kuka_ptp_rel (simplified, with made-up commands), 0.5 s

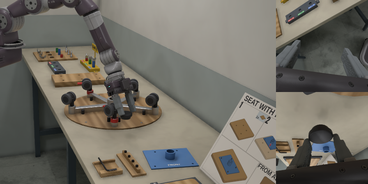R joints 83 59 6 89 90 -15 -62, 73 -734 968, -20 -46 -87, 92 -40 0, 50. L joints 32 22 33 108 83 42 -12, 437 245 1070, 46 -50 -73, -88 -22 -41, 94. Torso joints 849. Base. Camera -1292 -1335 1549, 88 36 -32, 39 -92 4

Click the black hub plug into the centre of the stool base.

R: PTP_REL {A1 -12.02, A2 -8.67, A3 5.91, A4 5.10, A5 -9.41, A6 0.47, A7 8.26}
R: GRIP(40.3)
